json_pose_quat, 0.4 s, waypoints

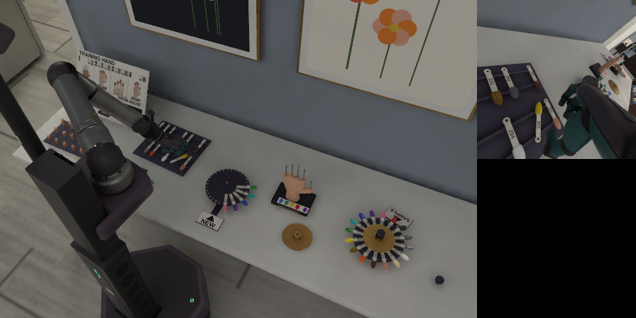R 420 76 73, -1 0 -100, 61 -79 0, 31, tips 16 15 110, 16 78 109, 6 44 74, -10 40 66, -22 39 59. Base. Camera -384 -880 1501, 50 39 -78, 57 -82 -4
{"arm": {"position": [0.420, 0.076, 0.073], "rotation": [0.000, 0.946, 0.323, -0.005], "gripper": 0.031, "thumb": [0.016, 0.015, 0.110], "index": [0.016, 0.078, 0.109], "middle": [0.006, 0.044, 0.074], "ring": [-0.010, 0.040, 0.066], "little": [-0.022, 0.039, 0.059]}, "base": [0.000, 0.000, 0.000]}

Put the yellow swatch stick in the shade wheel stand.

{"arm": {"position": [0.421, 0.082, 0.068], "rotation": [0.001, 0.704, 0.710, 0.000], "gripper": 0.010, "thumb": [0.017, 0.029, 0.106], "index": [0.017, 0.064, 0.108], "little": [-0.021, 0.039, 0.059]}}
